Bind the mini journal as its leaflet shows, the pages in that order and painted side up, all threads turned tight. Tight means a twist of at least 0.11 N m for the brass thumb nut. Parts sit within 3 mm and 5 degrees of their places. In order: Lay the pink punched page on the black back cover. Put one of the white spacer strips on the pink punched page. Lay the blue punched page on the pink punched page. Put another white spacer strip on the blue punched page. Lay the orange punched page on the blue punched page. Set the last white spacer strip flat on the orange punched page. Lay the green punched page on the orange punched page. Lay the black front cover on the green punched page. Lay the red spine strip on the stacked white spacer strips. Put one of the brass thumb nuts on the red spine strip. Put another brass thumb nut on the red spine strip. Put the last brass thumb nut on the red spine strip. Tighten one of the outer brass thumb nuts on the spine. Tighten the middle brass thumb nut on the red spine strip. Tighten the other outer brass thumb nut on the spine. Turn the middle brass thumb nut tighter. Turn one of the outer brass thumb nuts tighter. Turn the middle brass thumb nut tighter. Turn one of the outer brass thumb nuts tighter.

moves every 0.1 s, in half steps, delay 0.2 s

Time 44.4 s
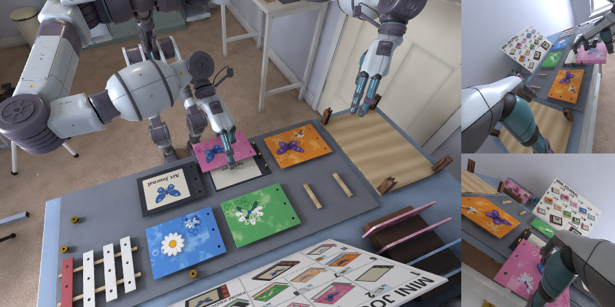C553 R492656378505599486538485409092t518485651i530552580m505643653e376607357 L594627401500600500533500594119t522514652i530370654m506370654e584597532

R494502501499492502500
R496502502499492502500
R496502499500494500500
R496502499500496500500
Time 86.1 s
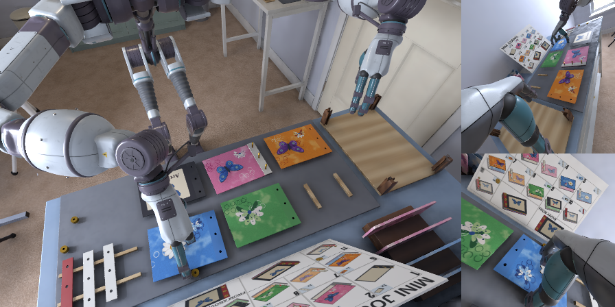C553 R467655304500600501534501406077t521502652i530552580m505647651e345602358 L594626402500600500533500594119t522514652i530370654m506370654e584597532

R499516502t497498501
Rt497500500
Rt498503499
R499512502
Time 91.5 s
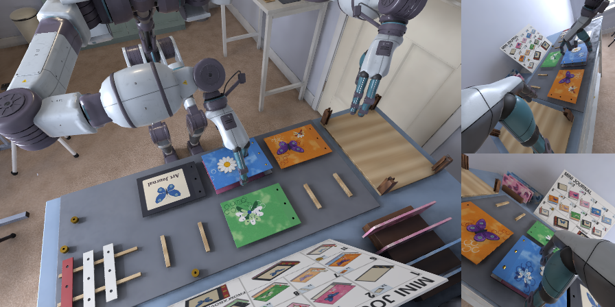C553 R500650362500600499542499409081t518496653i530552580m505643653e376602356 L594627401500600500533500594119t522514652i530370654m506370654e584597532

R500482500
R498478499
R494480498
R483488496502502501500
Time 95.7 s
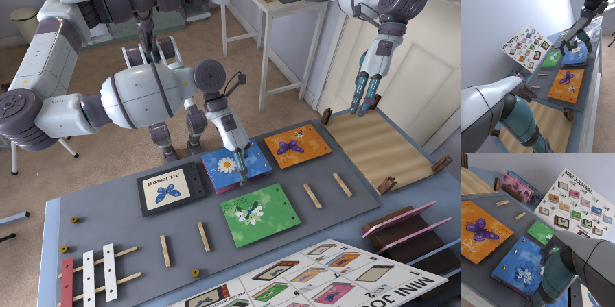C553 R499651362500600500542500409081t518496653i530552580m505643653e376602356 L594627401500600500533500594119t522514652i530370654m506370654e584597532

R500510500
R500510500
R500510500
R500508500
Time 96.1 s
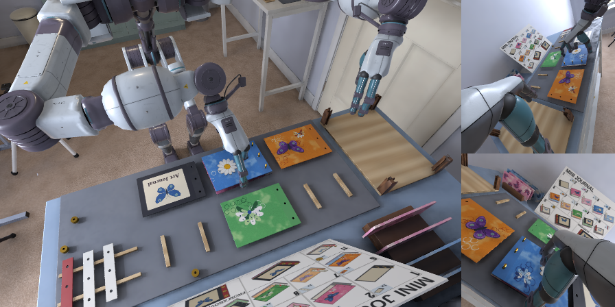C553 R499653362500600500542500409081t518496653i530552580m505643653e376603356 L594627401500600500533500594119t522514652i530370654m506370654e584597532

hold
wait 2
Rt498498500m500512496
Rt498505502m500516494
Rm500518492
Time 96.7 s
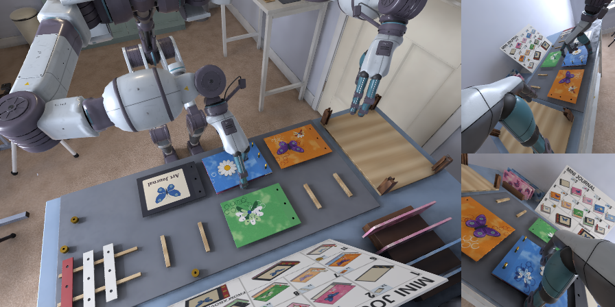C553 R500655362500600500542500409081t518496653i530552580m505643653e376604356 L594627401500600500533500594119t522514652i530370654m506370654e584597532

Rt499497500m500505499
Rt499490497m500496503
Rt498485495m500492504
R500502500t499492498
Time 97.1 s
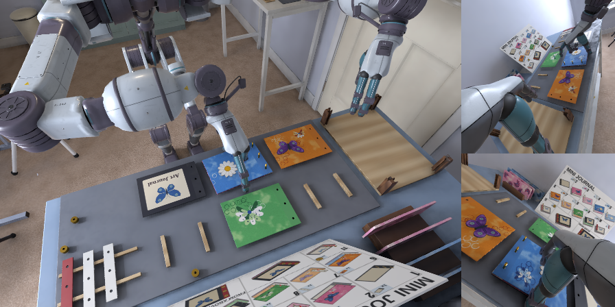C553 R499655362500600500542500409088t517497654i530552580m505660646e376604356 L594627401500600500533500594119t522514652i530370654m506370654e584597532

Rt501500500
Rt501505502m501499500
Rt501505502
hold
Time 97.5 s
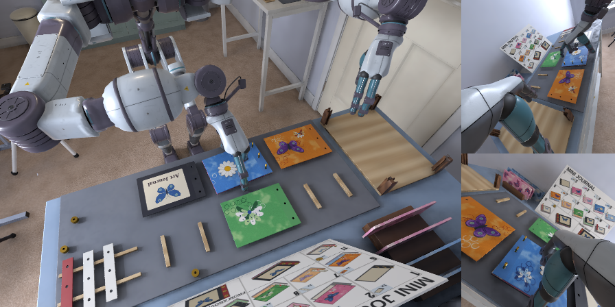C553 R499655362500600500542500409096t515486651i530552580m505652650e376604356 L594627401500600500533500594119t522514652i530370654m506370654e584597532

hold
R500484500
R498464499
R494442494e493466496
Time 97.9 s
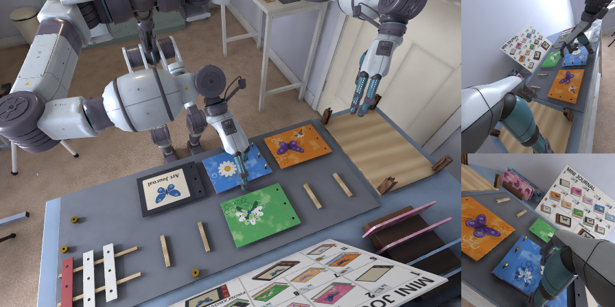C553 R499655362500600500542500409091t516491653i530552580m506652650e376604356 L594627401500600500533500594119t522514652i530370654m506370654e584597532

R486436486e484460494
R462450460e453468495
R437478439e425486498
R426494424e408496501
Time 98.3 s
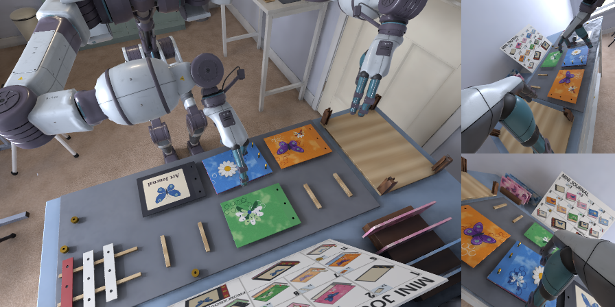C553 R498644361500600500542500409090t516491653i530552580m506652650e375598356 L594627401500600500533500594119t522514652i530370654m506370654e584597532

R424500426e410502505
R424500426e415498508
R426500427e416498511
R426500424e419498513
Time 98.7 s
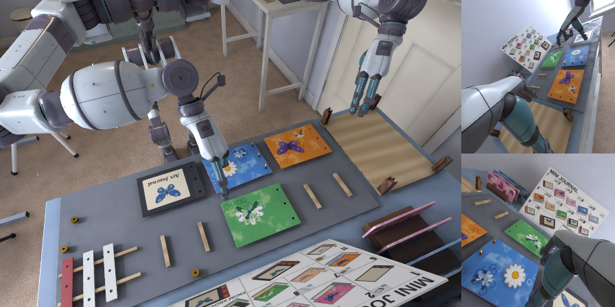C553 R484642347500600500542500409090t516491653i530552580m506652650e358597356 L594627401500600500533500594119t522514652i530370654m506370654e584597532

R426502424e425498515
R424500426e428498517
R424500426e430496518
R424500426
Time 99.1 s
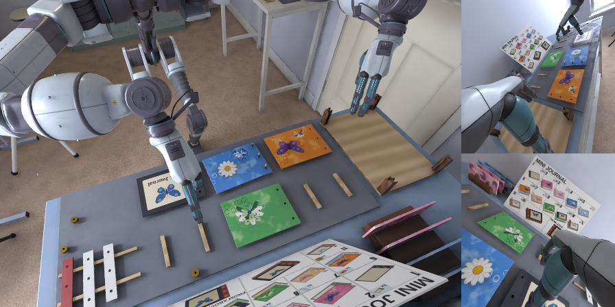C553 R468642331500600500542500409090t516491653i530552580m506652650e341596358 L594627401500600500533500594119t522514652i530370654m506370654e584597532

R427502425
R427498425
R424500426500500500500e448496521
R424502426e453492519
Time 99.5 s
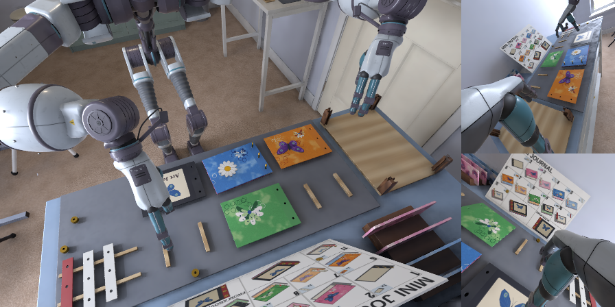C553 R453642315500600500542500409090t516491653i530552580m506652650e328596362 L594627401500600500533500594119t522514652i530370654m506370654e584597532

R426500427e459494518
R426504427500500500500e462498518
R431508430
R449526450
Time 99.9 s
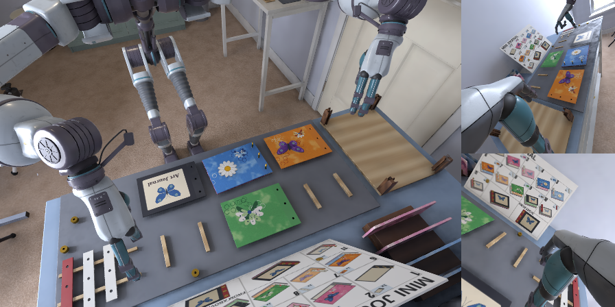C553 R437642300500600500542501409090t516491653i530552580m506652650e318595366 L594626401500600500533500594119t522514652i530370654m506370654e584596532

R469542470
R487544487
R497532498
R502516501
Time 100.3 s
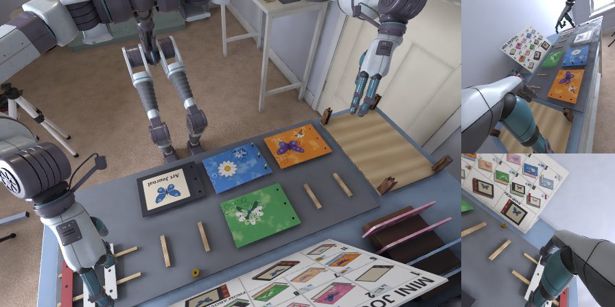C553 R426647289500600501542501409090t516491653i530552580m506652650e314597369 L594627401500600500533500594119t522514652i530370654m506370654e584597532

R502504501
hold
hold
hold
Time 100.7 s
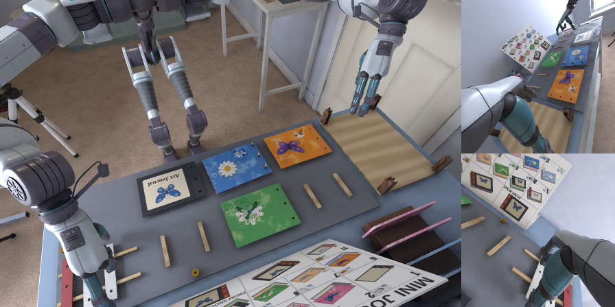C553 R425651288500600500542500409090t516491653i530552580m506652650e314599369 L594627401500600500533500594119t522514652i530370654m506370654e584596532

R498508499
R498514499500498500500
R497518501
R500514500
R500512500
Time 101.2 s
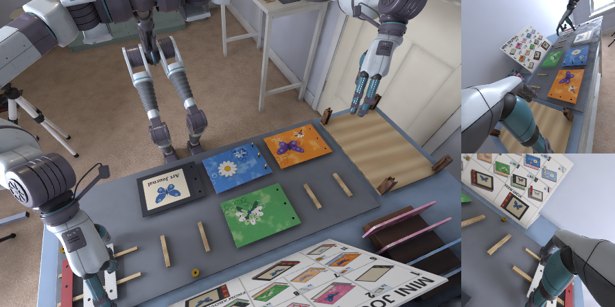C553 R425653288500600500543500410090t516491653i530552580m506652650e313600369 L594627401500600500533500594119t522514652i530370654m506370654e584597532

R500510500
R500508500
hold
Rt500501500
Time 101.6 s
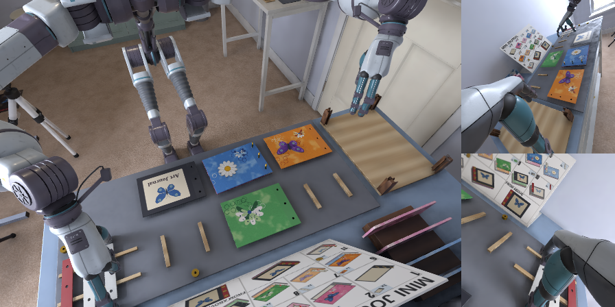C553 R425655288500600500543500410091t516491653i530552580m506652650e313601369 L594627401500600500533500594119t522514652i530370654m506370654e584597532

hold
Rm500487504
Rt503509500
Rt503508500m500486504
Rt504509500m499484504
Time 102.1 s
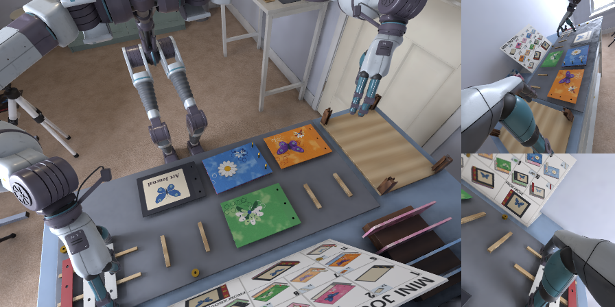C553 R425655288500600500543500410089t516491652i530552580m506648651e314601369 L594627401500600500533500594119t522514652i530370654m506370654e584597532

Rt504514499m499482504
Rt504515499m499481504
Rt503513499m500481504
Rt501512500
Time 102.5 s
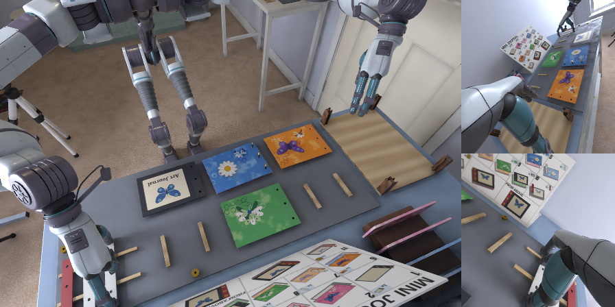C553 R425655288500600500543500410078t520498652i530552580m505643653e313601369 L594626402500600500533500594119t522514652i530370654m506370654e584596532

Rt499512501m502481504
Rt497512502m503481504
Rt495512503m504481504
Rt494513503m504481504
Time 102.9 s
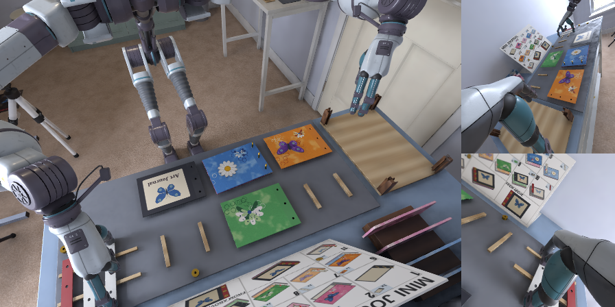C553 R425655288500600500543500410078t523499653i530552580m505643653e313601369 L594627401500600500533500594119t522514652i530370654m506370654e584597532

hold
R499506502
R499494502e497490501
R499476502e498484499
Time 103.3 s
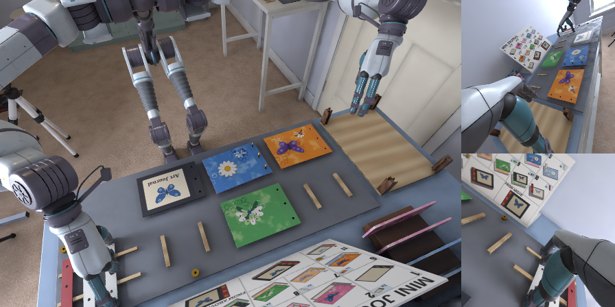C553 R425655288500600500543500410079t519497654i530552580m507642653e313601369 L594627402500600500533500594119t522514652i530370654m506370654e584597532

R502450501e498480499
R509436508e502476497
R533446529e513480492
R560468554e526490486
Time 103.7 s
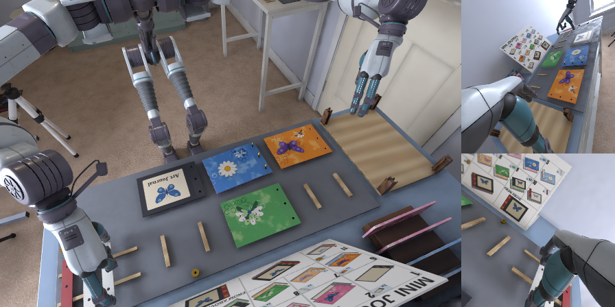C553 R425648288500600500543500410080t517497654i530552580m508641653e313598369 L594627401500600500533500594119t522514652i530370654m506370654e584597532

R577488568e535498483
R581496570e538500482
R581502570500498500500e548502479
R579500569e549502480
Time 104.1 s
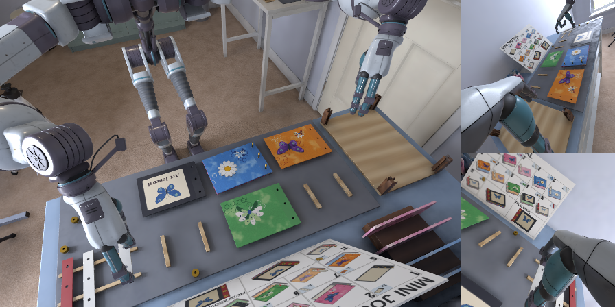C553 R438642300500600500543500410080t517497654i530552580m509641653e318595367 L594627401500600500533500594119t522514652i530370654m506370654e584596532

R579500572e552500479
R581500573502498501500
R579502572502498501500
R579498572e563502482
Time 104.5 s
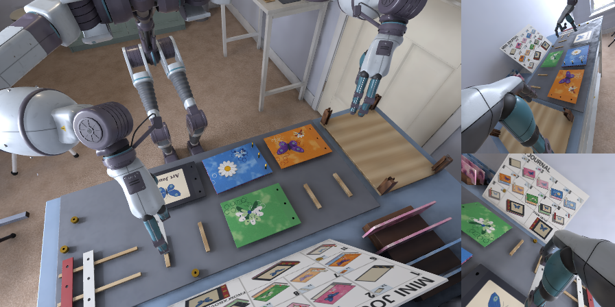C553 R455642315500600500544500410080t517497654i530552580m509641653e328596362 L594627401500600500533500594119t522514652i530370654m506370654e584596532

R578500571e564500483
R579500572500498500500e573500484
R579500572e579502485
R581500570e583502488
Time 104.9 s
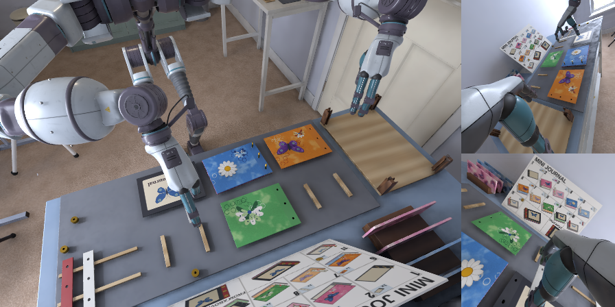C553 R471642330500600500544500410080t517497654i530552580m509641653e341596358 L594627401500600500533500594119t522514652i530370654m506370654e584597532

R579500572e583502490
R579500572500498500500e584502493
R579500572e589502497
R579500572e589500499
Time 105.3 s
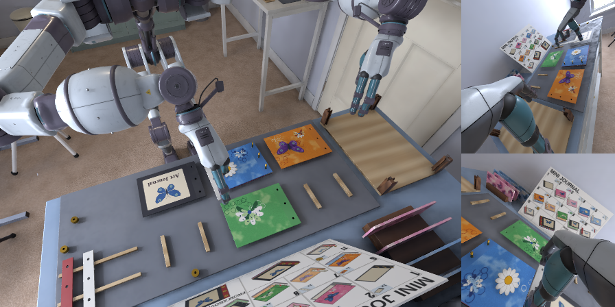C553 R488642345500600500545500411080t517497654i530552580m509641653e358597356 L594627401500600500533500594119t522514652i530370654m506370654e584596532

R579498569e592500503
R577500568e589500507
R567506561498498499500e580504510
R553514550e563508510
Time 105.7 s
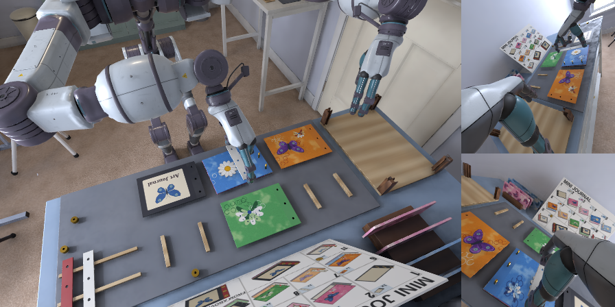C553 R505642360500600500546500411080t517497654i530552580m509641653e377597356 L594627401500600500533500594119t522514652i530370654m506370654e584597532

R530522527e532514507
R509524508e508516503
R500516500e497508501
hold
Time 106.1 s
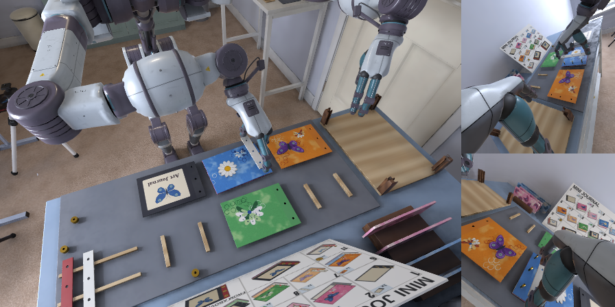C553 R514645368500600499546499411080t517497654i530552580m509641653e391598358 L594627401500600500533500594119t522514652i530370654m506370654e584596532

R500500500
hold
hold
R500500500
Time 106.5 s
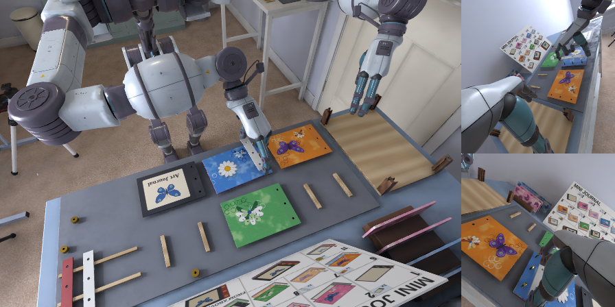C553 R514647368500600499546499411080t517497654i530552580m509641653e391599358 L594627401500600500533500594119t522514652i530370654m506370654e584596532

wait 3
R502500501
R508500503
R509502504
R512502503
R511502502
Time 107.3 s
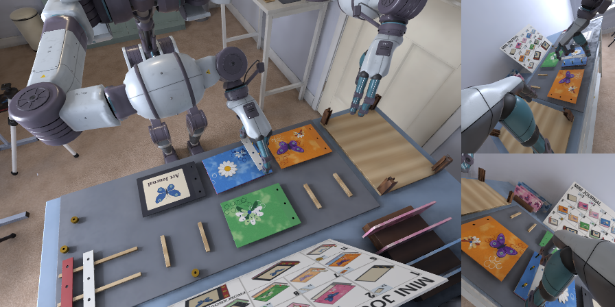C553 R515647369500600499546499411080t517497654i530552580m509641653e391600358 L594627401500600500533500594119t522514652i530370654m506370654e584596532

R509500504
R509500504
R512500503
R509502504500502500500
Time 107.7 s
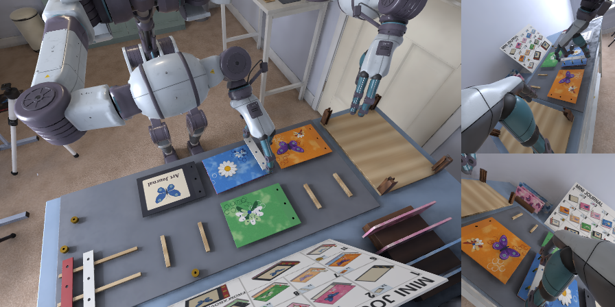C553 R517647369500600499546500411080t517497654i530552580m509641653e394600358 L594627401500600500533500594119t522514652i530370654m506370654e584596532

R507506504
R503508502
R500508500
R500506500
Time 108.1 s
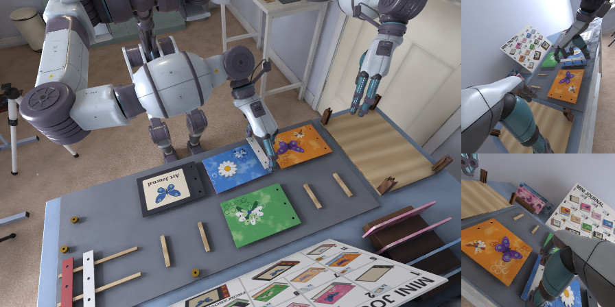C553 R519647370500600500546500411080t517497654i530552580m509641653e396600359 L594627401500600500533500594119t522514652i530370654m506370654e584596532

R500508500
R500508500
R500510500
R500510500
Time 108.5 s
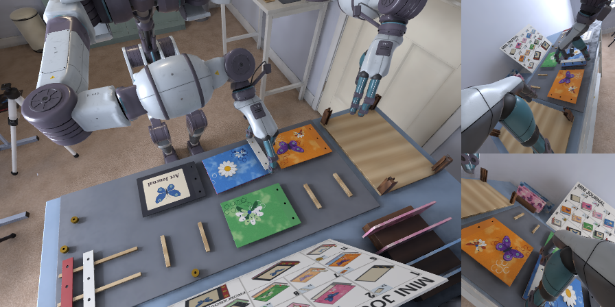C553 R519649370500600499545500411080t517497654i530552580m509641653e396601359 L594627401500600500533500594119t522514652i530370654m506370654e584596532

R500512500e498500499
R500512500
R500512500
R500512500
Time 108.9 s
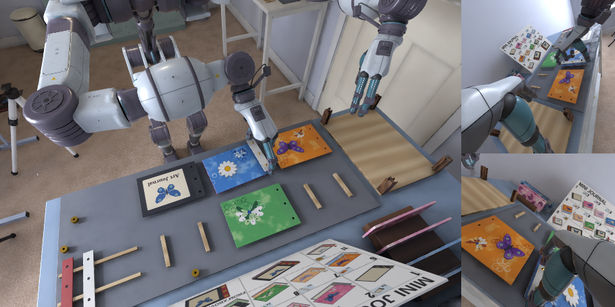C553 R519651370500600500545500411080t517497654i530552580m509641653e396602359 L594627401500600500533500594119t522514652i530370654m506370654e584596532

R500512500
R500508500
R500504500
hold
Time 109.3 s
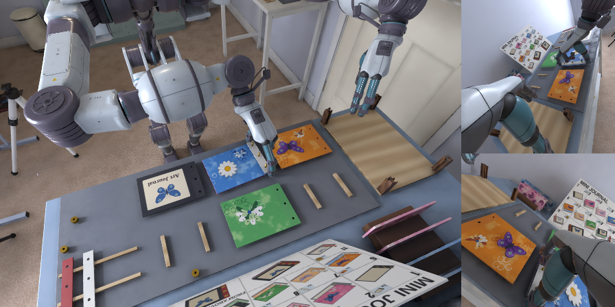C553 R519654370500600499545500411080t517497654i530552580m509641653e396603359 L594627401500600500533500594119t522514652i530370654m506370654e584597532

hold
Rt497498500m500512497
Rt497496499m501515495
Rm501518492
Rm500507497
Rm498498501
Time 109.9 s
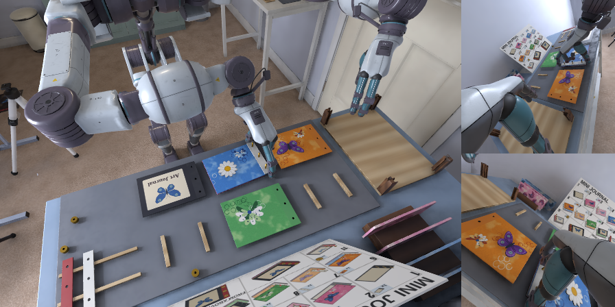C553 R519654370500600499545500411085t515495654i530552580m509650652e396604359 L594627401500600500533500594119t522514652i530370654m506370654e584597532

Rm497494503
Rt499499500
hold
Rm499499501
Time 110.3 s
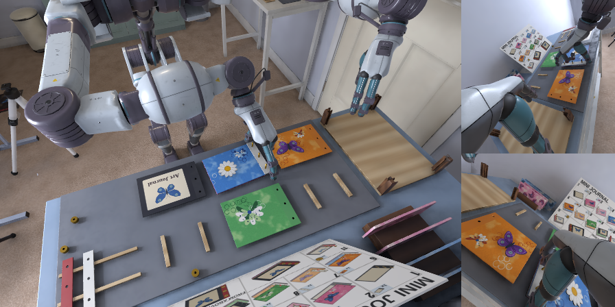C553 R519654370500600499545500411090t514493653i530552580m508654649e396604359 L594627401500600500533500594119t522514652i530370654m506370654e584597532

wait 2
R500482500
R503464499
R518446505e519468501
R536446514e543462507
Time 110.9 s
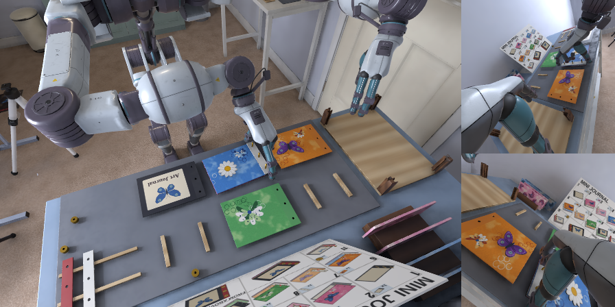C553 R519653370500600500545500411090t514492653i530552580m506652651e396603359 L594627401500600500533500594119t522514652i530370654m506370654e584597532

R569462527500502500500e572478519
R592486535500504500500e597492531
R606502539502504501500e608496540
R603506537500504500500e603498544
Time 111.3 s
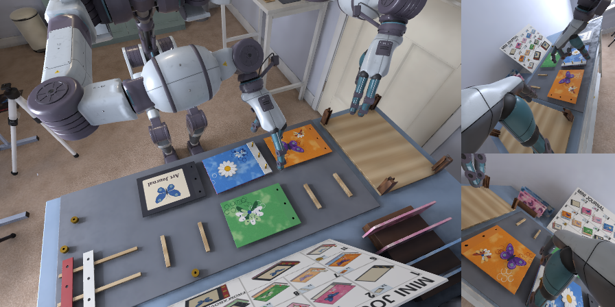C553 R526643373500600500545499411090t514492653i530552580m506652651e404597361 L594626401500600500533500594119t522514652i530370654m506370654e584597532

R583518531500504500500e583504541
R557534523
R528538512
R509534504
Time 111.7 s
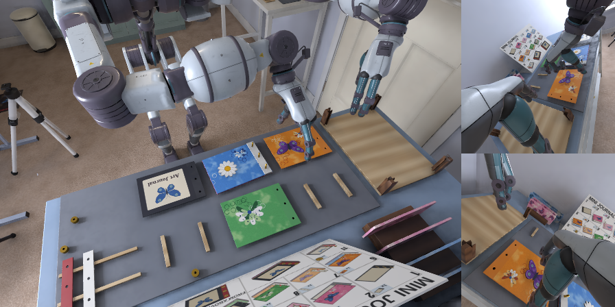C553 R547644380499600501542501409090t514492653i530552580m506652651e425597369 L594627401500600500533500594119t522514652i530370654m506370654e584597532

R501520498
hold
hold
hold
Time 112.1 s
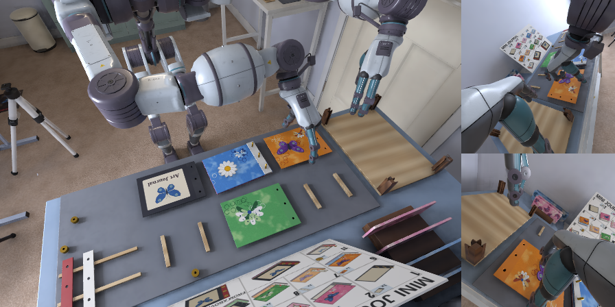C553 R551651382499600501542501409090t514492653i530552580m506652651e428601372 L594627401500600500533500594119t522514652i530370654m506370654e584597532

hold
hold
R497508501
R496516499
R498520499
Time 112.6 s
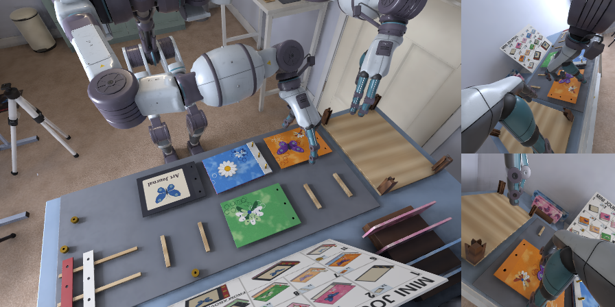C553 R551651382500600501542501409090t514492653i530552580m506652651e428601372 L594627401500600500533500594119t522514652i530370654m506370654e584597532

R499516497
R500514500
R500512500
R500508500
